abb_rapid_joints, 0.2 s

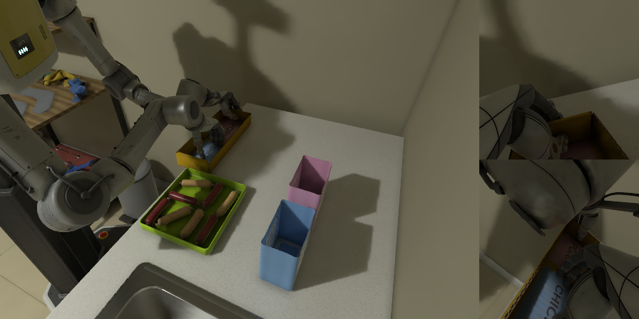R joints 30 26 -60 108 29 -60 11, 521 17 18, 5 -2 -100, 49 87 1, 68, tips 12 8 133, 25 98 135, 6 88 135, -12 91 132. L joints 15 13 -39 90 -33 -84 116, 630 193 24, 48 -5 -88, -42 -89 -17, 3, tips 18 -48 129, 24 -67 134, 6 -67 134, -11 -68 131. Torso joints 916. Base. Camera 575 -757 607, 5 77 -64, 100 -8 -1
T_ROB_R: MoveAbsJ [29.9,26.0,-60.1,107.6,28.9,-60.3,11.4], vmax, fine, tool0;
T_ROB_R: g_MoveTo 68.4;
T_ROB_R: Set_thumb [11.7,8.2,133.3];
T_ROB_R: Set_index [25.1,97.9,134.6];
T_ROB_R: Set_middle [6.5,87.6,134.6];
T_ROB_R: Set_ring [-11.7,91.5,131.5];
T_ROB_L: MoveAbsJ [15.3,13.1,-39.2,90.2,-33.1,-84.2,115.9], vmax, fine, tool0;
T_ROB_L: g_MoveTo 3.3;
T_ROB_L: Set_thumb [18.5,-47.5,129.3];
T_ROB_L: Set_index [24.5,-66.6,133.9];
T_ROB_L: Set_middle [6.2,-67.4,133.6];
T_ROB_L: Set_ring [-11.2,-68.2,130.8];
Set_torso [915.6];
Set_base [0.0,0.0,0.0];

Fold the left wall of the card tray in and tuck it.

T_ROB_R: MoveAbsJ [29.0,25.8,-60.6,105.3,28.4,-58.2,10.4], vmax, fine, tool0;
T_ROB_R: g_MoveTo 53.2;
T_ROB_R: Set_thumb [12.7,16.1,134.3];
T_ROB_R: Set_index [24.9,92.0,135.5];
T_ROB_R: Set_middle [6.5,89.4,135.6];
T_ROB_R: Set_ring [-11.7,91.7,131.5];
T_ROB_L: MoveAbsJ [15.1,14.5,-35.7,94.6,-23.9,-82.4,110.3], vmax, fine, tool0;
T_ROB_L: g_MoveTo 0.0;
T_ROB_L: Set_thumb [19.0,-70.2,117.7];
T_ROB_L: Set_index [22.1,-45.7,125.6];
T_ROB_L: Set_middle [5.6,-55.6,129.1];
T_ROB_L: Set_ring [-11.1,-61.9,128.3];
Set_torso [914.2];
Set_base [0.2,0.1,0.0];
